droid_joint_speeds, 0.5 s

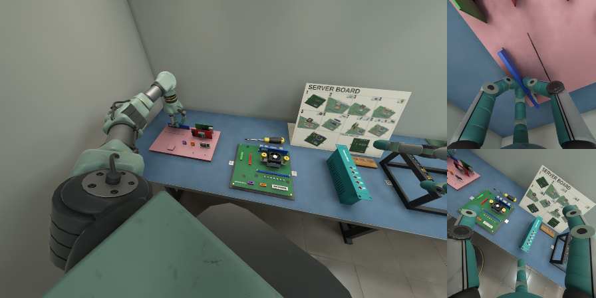R joints 78 47 -36 135 -133 106 -77, 456 -130 372, 60 53 -60, 60 -79 -11, 142, tips 0 -82 147, 71 41 147, -71 41 147. L joints 53 63 -39 51 105 -114 42, 454 656 40, 0 -1 -100, -90 -43 1, 0, tips 0 10 145, 6 -5 144, -4 -5 145. Torso joints 363. Base. Head 38 48. Camera 88 50 576, 52 41 -75, 61 -79 0

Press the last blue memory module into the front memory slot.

[0.00, 0.00, 0.00, 0.00, 0.00, 0.00, 0.00, 0.00, 0.000, 0.000, 0.000, 0.000, 0.000, 0.000, 0.000, 0.000, 0.000, 0.06, 0.12, -0.02, 0.26, 0.12, -0.16, 0.24, 0.66, 0.000, 0.000, 0.000, 0.000, 0.000, 0.000, 0.000, 0.000, 0.000, 0.000, 0.000, 0.000, 0.000, 0.00, 0.00]
